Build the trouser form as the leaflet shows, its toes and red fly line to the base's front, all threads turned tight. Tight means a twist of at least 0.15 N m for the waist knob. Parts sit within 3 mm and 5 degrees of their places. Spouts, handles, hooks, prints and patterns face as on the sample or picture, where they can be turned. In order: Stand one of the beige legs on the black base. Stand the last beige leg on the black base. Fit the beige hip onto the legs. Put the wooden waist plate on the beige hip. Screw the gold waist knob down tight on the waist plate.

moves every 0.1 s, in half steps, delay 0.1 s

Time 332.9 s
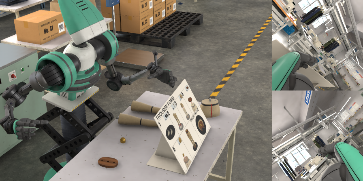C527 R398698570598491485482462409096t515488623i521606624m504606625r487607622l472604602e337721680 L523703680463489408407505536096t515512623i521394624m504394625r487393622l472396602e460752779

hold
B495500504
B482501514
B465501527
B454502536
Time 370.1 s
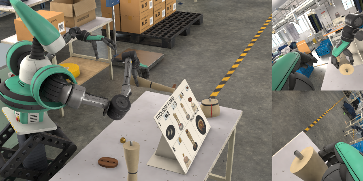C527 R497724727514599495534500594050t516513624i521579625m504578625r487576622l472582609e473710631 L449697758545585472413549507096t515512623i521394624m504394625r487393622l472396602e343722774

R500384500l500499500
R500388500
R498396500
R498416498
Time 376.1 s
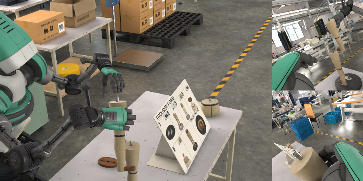C527 R479676535504553585600499496050t514514624i520579625m504578625r488577621l472574609e394706522 L464695628503578438448555566096t515512623i521394624m504394625r487393622l472396602e406726719

R490600441532516497500
R490602443532514497500
R493600449530514497500
R501596474528514497500
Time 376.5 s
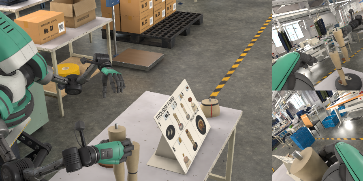C527 R477696524514532594599499485050t514514624i520579625m504578625r488577621l472574609e384722523 L464695628503578438448555566096t515512623i521394624m504394625r487393622l472396602e406726719

R510584503522512498500
R515556528514506499500
R515524536t501527495m501492499r500497500l500501500
R509506527
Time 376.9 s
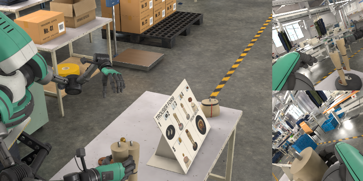C527 R480708527520521596598500480050t514514624i520579625m504578625r488577621l472574609e381731529 L464695628503578438448555566096t515512623i521394624m504394625r487393622l472396602e406726719

hold
hold
hold
hold
R505508509498498502500
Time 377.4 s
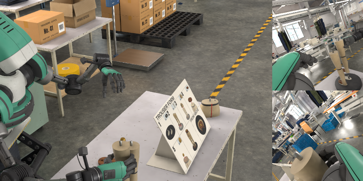C527 R481708529520521596598500480050t514514624i520579625m504579625r487577622l472575609e381731530 L464695628503578438448555566096t515512623i521394624m504394625r487393622l472396602e406726719

R511518515496496504500
R514522520493494505500
R512518517493494505500
R507512511
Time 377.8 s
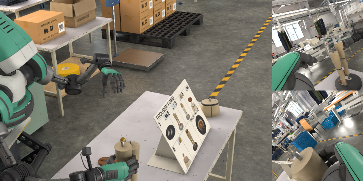C527 R483712532516525596598503483050t514514624i520579625m504579625r487577622l472575609e383730530 L464695628503578438448555566096t515512623i521394624m504394625r487393622l472396602e406726719

Rt502527495r500496499
hold
hold
hold
